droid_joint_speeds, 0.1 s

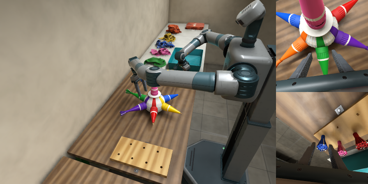R joints 70 68 -95 125 -101 102 20, 349 -439 76, -36 -30 -88, 64 -76 0, 48. L joints 85 1 -98 54 -80 93 -144, 662 -15 125, -25 8 -96, 29 96 0, 71. Torso joints 754. Base. Camera 285 1012 930, 31 -75 -59, -94 -34 -5

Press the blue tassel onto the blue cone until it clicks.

[0.00, 0.00, 0.00, 0.00, 0.00, 0.00, 0.00, 0.67, 0.00, 0.00, 0.00, 0.00, 0.00, 0.00, 0.00, 0.44, 0.000, 0.000, 0.000, 0.00]
